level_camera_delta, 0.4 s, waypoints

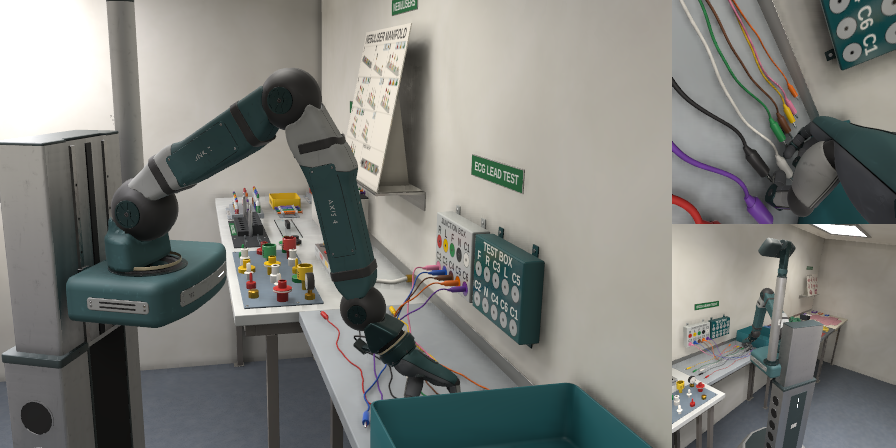R 168 577 1023, 6 92 -38, 99 0 16, 11, tips 17 28 106, 17 66 108, 6 43 74. Base. Camera 575, 0 22 98, 100 0 0

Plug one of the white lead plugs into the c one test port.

R500500500500500500493t500505500i500495500m500500500 B500500500
